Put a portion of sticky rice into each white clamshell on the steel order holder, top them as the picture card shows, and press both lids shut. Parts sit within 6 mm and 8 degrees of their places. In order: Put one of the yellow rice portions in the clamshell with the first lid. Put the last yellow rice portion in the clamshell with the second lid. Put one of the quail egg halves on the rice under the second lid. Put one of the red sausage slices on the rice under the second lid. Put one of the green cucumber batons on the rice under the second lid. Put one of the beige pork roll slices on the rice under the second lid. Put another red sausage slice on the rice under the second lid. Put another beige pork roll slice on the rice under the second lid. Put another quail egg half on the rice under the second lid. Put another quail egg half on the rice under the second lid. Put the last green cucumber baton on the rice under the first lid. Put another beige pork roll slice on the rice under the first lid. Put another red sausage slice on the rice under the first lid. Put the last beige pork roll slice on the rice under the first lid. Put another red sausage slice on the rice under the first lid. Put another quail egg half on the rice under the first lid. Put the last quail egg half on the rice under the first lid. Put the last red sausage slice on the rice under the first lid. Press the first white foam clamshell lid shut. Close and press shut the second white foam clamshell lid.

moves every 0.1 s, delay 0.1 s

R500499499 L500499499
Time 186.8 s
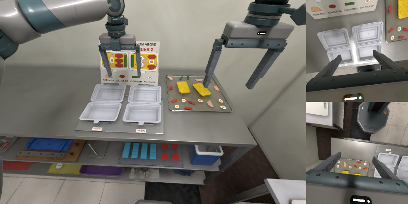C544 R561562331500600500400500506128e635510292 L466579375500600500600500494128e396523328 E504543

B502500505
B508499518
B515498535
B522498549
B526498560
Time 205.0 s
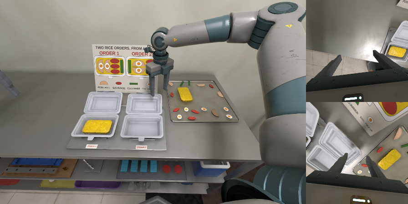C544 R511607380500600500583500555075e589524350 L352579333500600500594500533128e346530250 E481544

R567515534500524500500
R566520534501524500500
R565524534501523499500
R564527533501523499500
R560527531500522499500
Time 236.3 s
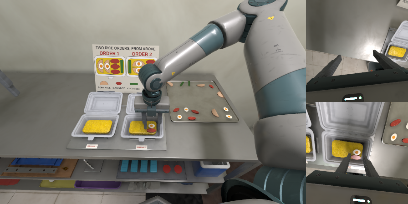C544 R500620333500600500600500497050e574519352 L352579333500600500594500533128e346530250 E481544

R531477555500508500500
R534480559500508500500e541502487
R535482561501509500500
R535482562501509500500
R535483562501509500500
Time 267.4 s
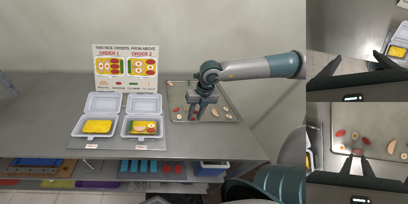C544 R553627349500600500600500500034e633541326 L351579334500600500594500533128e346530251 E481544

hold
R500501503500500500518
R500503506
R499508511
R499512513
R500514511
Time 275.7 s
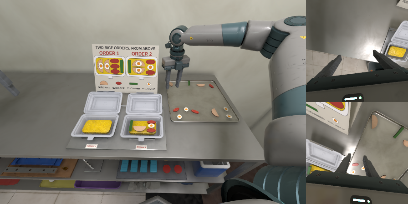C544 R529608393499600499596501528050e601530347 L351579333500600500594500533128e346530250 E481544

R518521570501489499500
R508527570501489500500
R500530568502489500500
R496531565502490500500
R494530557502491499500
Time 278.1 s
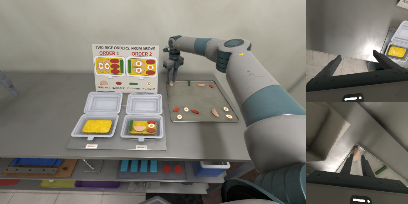C544 R533629433500600500588500548032e573548358 L352579333500600500594500533128e346530250 E481544

R501511498
hold
hold
R500500498
hold
hold
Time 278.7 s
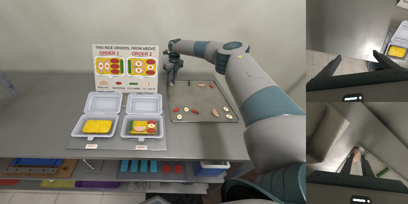C544 R533632433500600500588500548032e573551358 L352579333500600500594500533128e346530250 E481544

hold
R501499499500500501497
R501499499500500501496
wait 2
R501499499500500500497
hold
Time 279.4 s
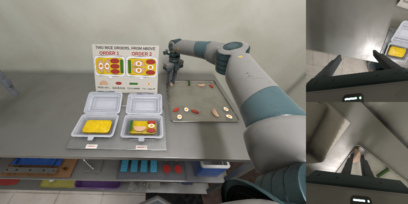C544 R533633433500600500587500548028e574551358 L352579333500600500594500533128e346530250 E481544

R501499499500500500496
R500499498500500500509
R500499498500500500497
R500499498500500500496
R501499499501500500509
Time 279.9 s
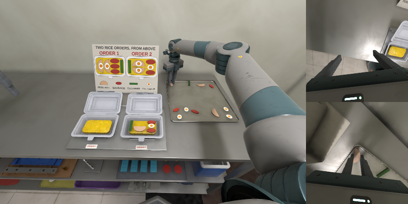C544 R533633433500600500587500548025e574551358 L352579333500600500594500533128e346530250 E481544

R501499499501500500497
hold
R501499499500500500500
R501499499500500500496
R501499499500500500509
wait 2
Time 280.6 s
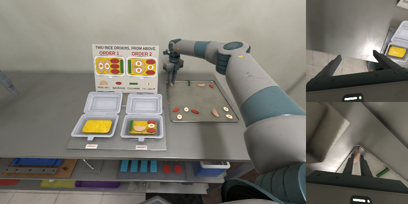C544 R533632433500600500588500548023e574551358 L352579333500600500594500533128e346530250 E481544

R500492499
R501484496500499500500
R503471486500495500500
R506462473500491500509
R509459457500486500500
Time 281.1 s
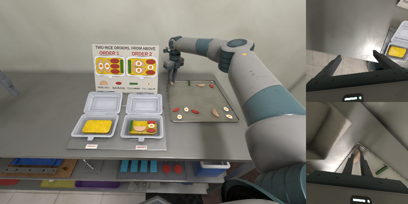C544 R533627431500600501586500551024e576548358 L352579333500600500594500533128e346530250 E481544

R511460444499483500500e551470481
R509464435499481500500e551473479
R504467430498480500500e546476478
R492472429498480500500e534481482
R480478430498480500500e520485488
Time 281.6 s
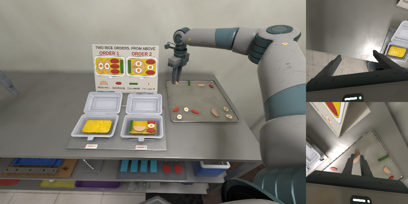C544 R535612407500600502570499571024e599535349 L351579333500600500594500533128e346530250 E481544

R467484434498480500500e504487495
R457489437499480500500
R451492440499480500500
R448495441499480500500
R448498441499480500500
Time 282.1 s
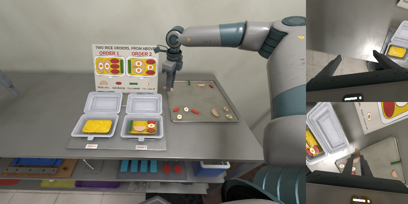C544 R522608385500600501551499586024e599531348 L351579333500600500594500533128e346530250 E481544

R449502441499480500500e468493511
R451507440499480501500e463496512
R453512440499480501500e461498512
R454516439499480501500e458500512
R455518439499480500500e454503513
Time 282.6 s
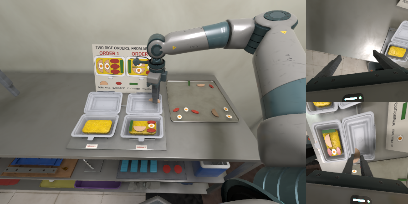C544 R500610360500600501523499597024e584528353 L351579333500600500594500533128e346530250 E481544

R456519440499481500500e449504512
R459520443499482500500
R471519458499487501500
R484517475
R494512489
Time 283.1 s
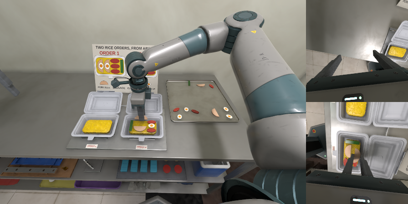C544 R487618341501600500502500600024e567530356 L352579333500600500594500533128e346530250 E481544

R499506496500499501500
hold
R501500499
hold
hold
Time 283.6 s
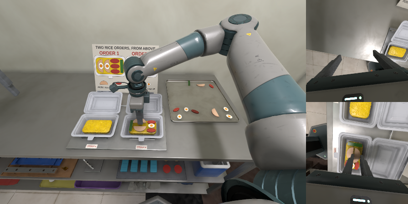C544 R486620340500600500501500600024e566531357 L352579333500600500594500533128e346530250 E481544

hold
hold
R502500500
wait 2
R501500500499500500500
R501501500497500500500
R501503500494500500500
R501504500491500500500
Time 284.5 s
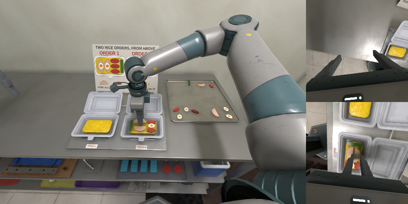C544 R486620340500600499501501600024e567531357 L352579333500600500594500533128e346530250 E481544

R502507499490500501500
R502509499491500501500
R502510498493500500500
R501508499
hold
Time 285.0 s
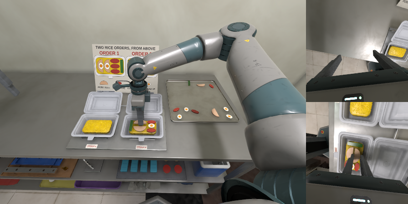C544 R486623340500599487501513599024e569536357 L352579333500600500594500533128e346530250 E481544

hold
hold
hold
R501500500500500500510
hold
hold
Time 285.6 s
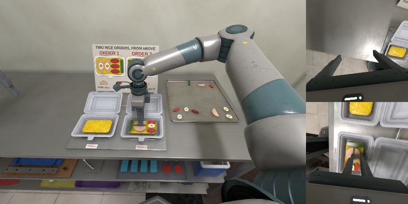C544 R486625340500599486501514599035e568538358 L352579333500600500594500533128e346530250 E481544

R501499499
R502496499
R502489499
R511483502501500501500
R526480505
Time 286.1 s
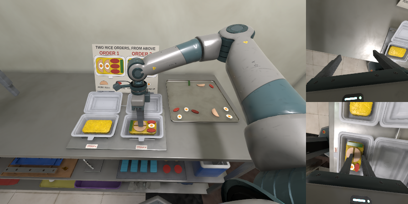C544 R486623340500599486501514599034e568537358 L352579333500600500594500533128e346530250 E481544

R544481509501499500500e545490490
R558486513502498500500e557493486
R567490515502498500500e564498482
R571495516502498500500e568503478
R573497516502498499500e568507475
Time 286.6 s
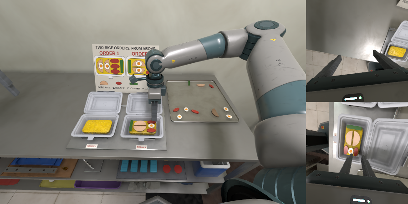C544 R505617344499599488500512599034e586534354 L352579333500600500594500533128e346530250 E481544

R573499517502498499500e568508471
R573500517503498499500e565510468
R573502516e562511465
R572504516502498500500
R572505516502498500500
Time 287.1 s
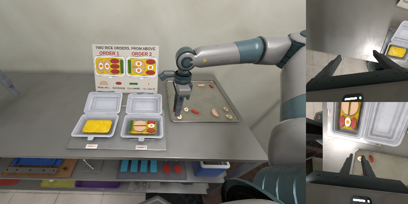C544 R533618352500600491497509600034e613537342 L351579333500600500594500533128e346530250 E481544

R572506517503498500500
R573506517503498499500
R572506516503498499500
R572506516503498499500e538514458
R572506516
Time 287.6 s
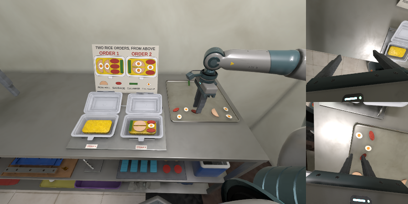C544 R561620359499600494494505600034e635545325 L351579334500600500594500533128e346530250 E481544

R572506517503498499500
R572506516
R572506516503498499500
R572506516503498499500
R571507516503498499500
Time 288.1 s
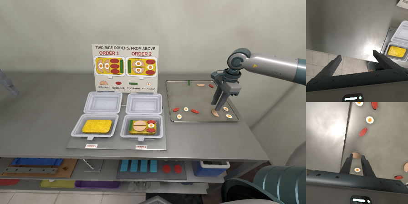C544 R589622366499600498492502600034e648551308 L351578334500600500594500533128e346530251 E481544

R559509513
R538511508
R519510504
hold
R502503499
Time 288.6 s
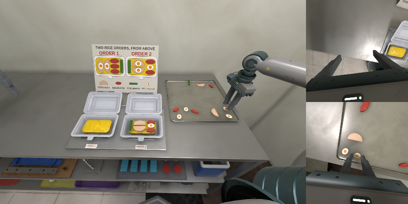C544 R606626370500600500490500600034e653555299 L351578334500600500594500533128e345530251 E481544

hold
hold
R499499499
hold
hold
hold
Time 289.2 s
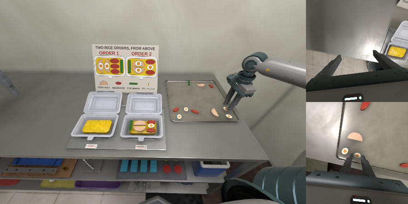C544 R607627370500600500490500600034e653555299 L351578334500600500594500533128e346530251 E481544

R498498499
hold
R498498499
hold
hold
hold
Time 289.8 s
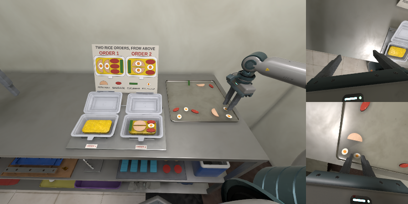C544 R606627370500600500490500600034e653555299 L351578334500600500594500533128e346530251 E481544

R500501499500500500504
R500504499
R500509499
R500513500501499501500
R500513500
R500510499
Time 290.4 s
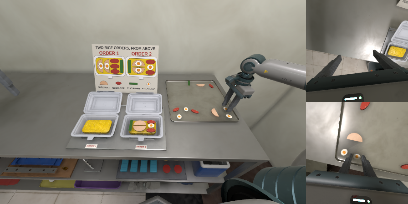C544 R606630370500600500490500599038e653555299 L351578334500600500594500533128e346530251 E481544

R500506499500500500500
hold
hold
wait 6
R500499499500500500497
R500499499500500500496
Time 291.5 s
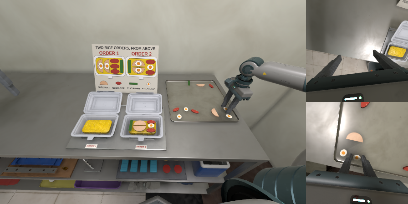C544 R606632370500600500490500599038e653556299 L351578334500600500594500533128e346530251 E481544

hold
R500499499500500500497
hold
R500498499500500500497
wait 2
R500495499501500500496
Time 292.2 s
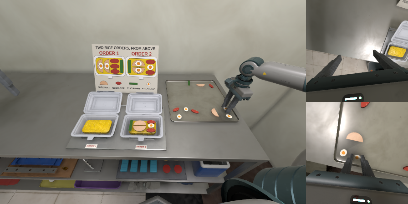C544 R606632370500600500490500599031e653556299 L351578334500600500594500533128e346530251 E481544

R500489499501500500509
R491482496500503500500
R477477492500509500500
R460478487500516500500
R447482483500521500500e488489521
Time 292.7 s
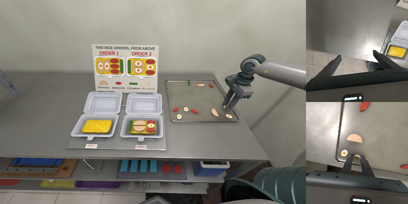C544 R604628370500600500493500600031e653555299 L351578334500600500594500533128e345530251 E481544

R439487480499524500500e485487527
R436490479499526500500e482483531
R435491478500526500500
R435492478500527501500
R434492478500527501500
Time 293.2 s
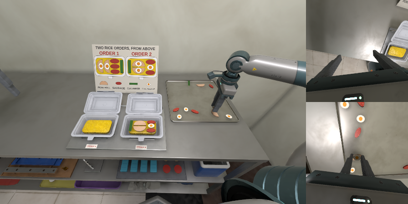C544 R582623363501600500524500597031e647551309 L351579334500600500594500533128e346530251 E481544

R434492478500527501500
R434492478499526501500
R434493478499526501500e459481544
R434493478500526501500e455481544
R435493478500527500500e448480545
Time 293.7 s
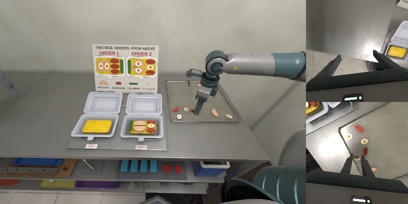C544 R553620354500600500560500580031e631542328 L351579334500600500594500533128e346530251 E481544

R434493478500527501500e445481543
R434493478500527501500e442481541
R434493478500527501500e438483539
R435494478500527501500e434484536
R435495478500526501500e431485533
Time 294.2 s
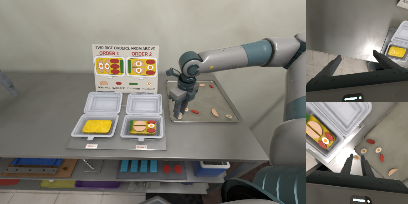C544 R530618347500600500582499557031e613536341 L351579334500600500594500533128e346530250 E481544

R434496478500526501500e429485529
R434496479500526501500
R434496479500527501500
R436497479500526500500
R439499479500525500500
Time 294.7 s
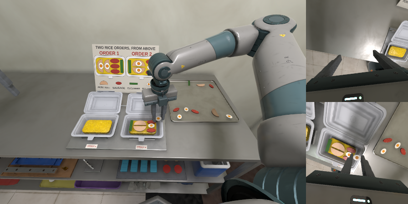C544 R504616338500600500597500524031e586530353 L351579333500600500594500533128e346530250 E481544

R449503482500521501500
R464507487500514501500e458501506
R479508492e476504504
R491505496500503501500e488502502
hold
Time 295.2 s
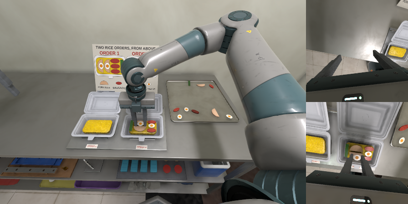C544 R486618332501600500600499499031e564529356 L352579333500600500594500533128e346530250 E481544

hold
hold
hold
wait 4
R503500500
hold
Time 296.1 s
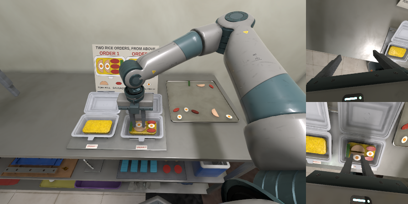C544 R485619332500600500600500498031e563529356 L352579333500600500594500533128e346530250 E481544

hold
hold
hold
R501501499
R501504499
R501509499
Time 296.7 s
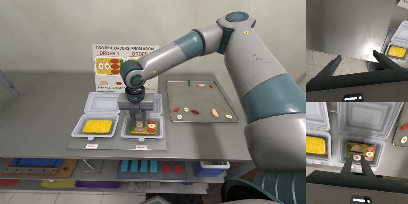C544 R485619332500600500600500498031e563529356 L352579333500600500594500533128e346530250 E481544

R501512499
R501512499
R501510500
hold
hold
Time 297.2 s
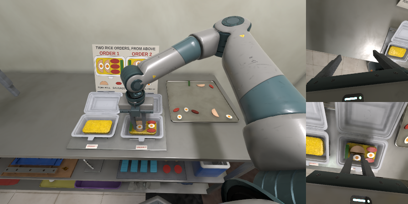C544 R485624332500600500600500498031e562532357 L352579333500600500594500533128e346530250 E481544

hold
hold
R501500499500500500510
R501499499500500500506
hold
hold
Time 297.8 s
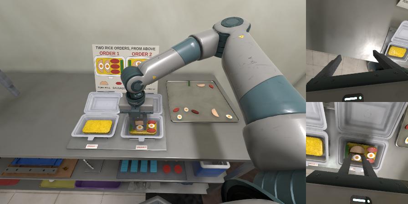C544 R485624332500600500600500498037e562533357 L352579333500600500594500533128e346530250 E481544

hold
R502493499
R505488500
R519483503500502500500
R536483506500503500500
R552487510500505500500e558495490
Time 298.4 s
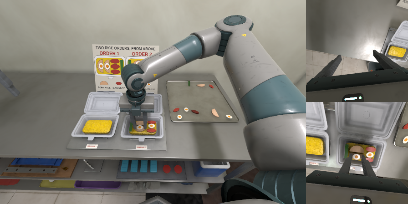C544 R486621332500600500600500498037e564531357 L352579333500600500594500533128e346530250 E481544

R564493512500507500500e571500486
R570497512500508500500e576504481
R572499512500509500500e578507476
R572501512500509500500e576511472
R572501513500509500500e575514467
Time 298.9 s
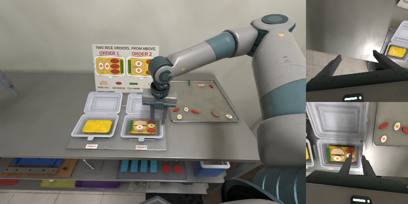C544 R512618338499600500599501487037e597531349 L351579333500600500594500533128e346530250 E481544

R572503513500508499500e575515463
R572504512500508499500e571518459
R572504513500508499500e568520455
R572504513500509499500e564523452
R572504513500509499500e560524449
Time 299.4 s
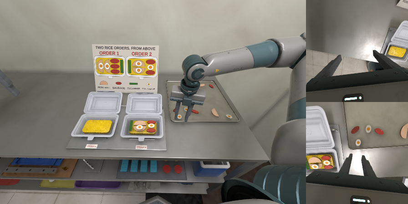C544 R537619343499600500597501477037e621537336 L351579333500600500594500533128e346530250 E481544

R572505512500509499500e553524448
R572505512500509499500e549524446
R572505513500508499500e544525446
R572504513500508500500e537525447
R572504513500508499500
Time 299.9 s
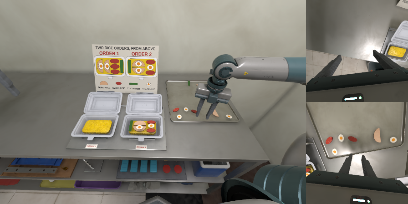C544 R565621349499600500594501466037e643546315 L351579334500600500594500533128e346530251 E481544

R572504513500509499500
R571505513500509499500
R571506513500509499500
R567508512501508499500
R549509508
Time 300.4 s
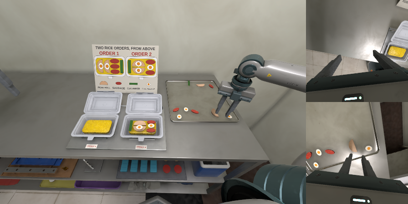C544 R593623354499600499589501455037e655556295 L351579334500600500594500533128e346530251 E481544

R528510504501503499500
R511508501
hold
hold
hold
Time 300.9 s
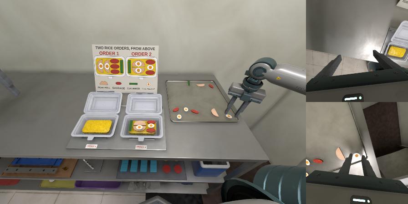C544 R605627357500600500587500451037e657559289 L351579334500600500594500533128e346530251 E481544

hold
hold
hold
R498499499
hold
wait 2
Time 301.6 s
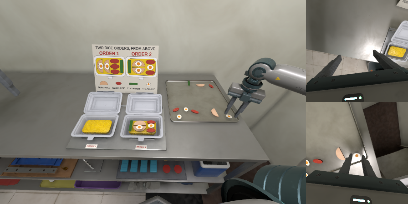C544 R605627357500600500587500451037e657559289 L351579334500600500594500533128e346530251 E481544

hold
R499501499500500500504
R499504499
R499509499
R499512499
R499512499
R499510499
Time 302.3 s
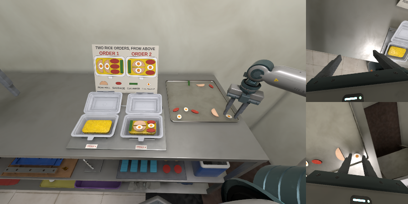C544 R605630356500600500587500451041e657559289 L351579334500600500594500533128e346530251 E481544

hold
hold
hold
hold
R500499499500500500497
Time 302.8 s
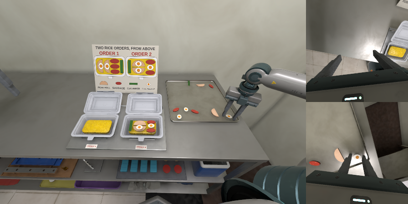C544 R604633356500600500587500451041e657559289 L351579334500600500594500533128e346530251 E481544

R500499499500500500496
hold
R500499499500500500497
hold
R500499499500500500497
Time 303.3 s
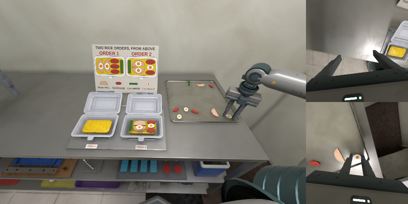C544 R604633356500600500587500451034e657559289 L351579334500600500594500533128e346530251 E481544

hold
R500499499500500500497
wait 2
R499498499500500500496
R499492499500500500509
R496485499500499500500
R481478497500497500500
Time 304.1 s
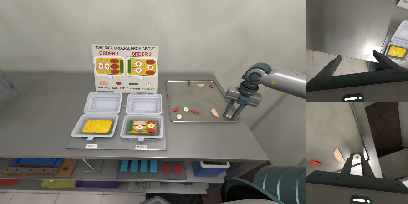C544 R604632356500600500587500451031e657559290 L351579334500600500594500533128e346530251 E481544

R462475494500495500500
R444478491500493500500
R432483489500492500500
R426488488500492500500e473475551
R423490488500491500500e467471557
